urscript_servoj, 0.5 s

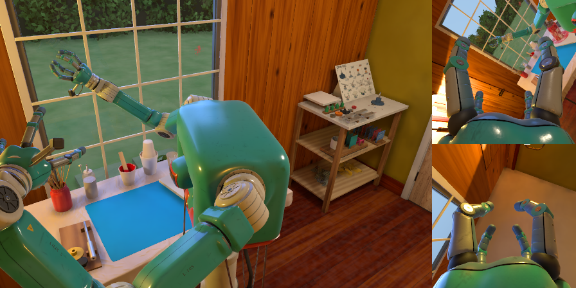R joints 16 50 19 108 -18 -4 20, 515 -507 730, 77 4 64, -45 74 50, 50, tips 0 -32 123, 32 0 123, 0 32 123, -32 0 123. L joints 62 43 5 88 -53 89 -128, 430 200 756, -13 -99 -11, -98 14 -14, 126, tips 0 73 123, 73 0 123, 0 -73 123, -73 0 123. Torso joints 615. Base. Camera 240 833 1101, -21 -84 -50, -97 23 3
servoj([0.2772, 0.8710, 0.3384, 1.8871, -0.3110, -0.0713, 0.3466]) # right
rq_move(154) # right
set_thumb([0.000, -0.032, 0.123]) # right
set_index([0.032, 0.000, 0.123]) # right
set_middle([0.000, 0.032, 0.123]) # right
set_ring([-0.032, 0.000, 0.123]) # right
servoj([1.0749, 0.7489, 0.0869, 1.5287, -0.9200, 1.5616, -2.2305]) # left
rq_move(0) # left
set_thumb([0.000, 0.073, 0.123]) # left
set_index([0.073, 0.000, 0.123]) # left
set_middle([0.000, -0.073, 0.123]) # left
set_ring([-0.073, 0.000, 0.123]) # left
set_torso([0.615])
set_base([0.000, 0.000, 0.0000])

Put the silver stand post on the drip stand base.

servoj([0.2171, 0.6550, 0.3004, 1.9493, -0.0737, -0.3758, 0.5589]) # right
set_thumb([0.000, -0.031, 0.123]) # right
servoj([1.0746, 0.7488, 0.0870, 1.5273, -0.9201, 1.5622, -2.2316]) # left
set_base([0.000, 0.000, -0.0001])
